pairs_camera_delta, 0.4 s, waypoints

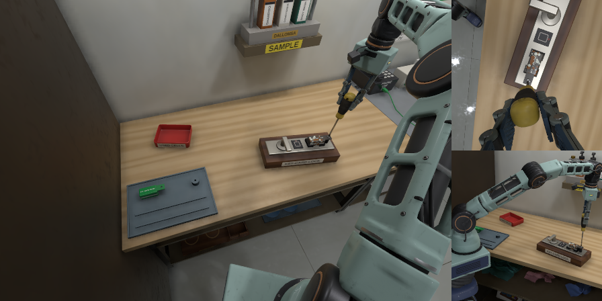R 411 -167 740, -3 66 75, -66 -58 48, 31. Base. Head 12 51. Camera 734, 0 -63 -78

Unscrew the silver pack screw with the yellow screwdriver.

position x=+1 y=-2 z=-7 rotation rx=+0.4 ry=+17.6 rz=+22.3 grip=-31 | base forward=+0 left=+0 turn_left=+0.0 | head pan=-0.1 tilt=-0.1
